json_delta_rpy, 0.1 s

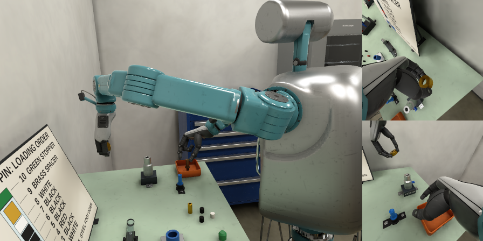R 434 111 92, 2 58 -81, 100 -2 1, 21, tips 15 21 125, 15 72 126, 7 43 73. L 619 333 166, 43 -36 -83, 56 -62 56, 30, tips 15 -25 124, 21 -71 125, 5 -69 124. Base. Camera -155 836 493, 62 -74 -27, -77 -63 -4

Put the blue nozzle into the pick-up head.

{"right": {"position": {"x": -6.8, "y": 11.7, "z": -0.4}, "rotation": {"roll": -0.2, "pitch": -0.2, "yaw": 1.3}}, "left": {"grip": 0.16}}
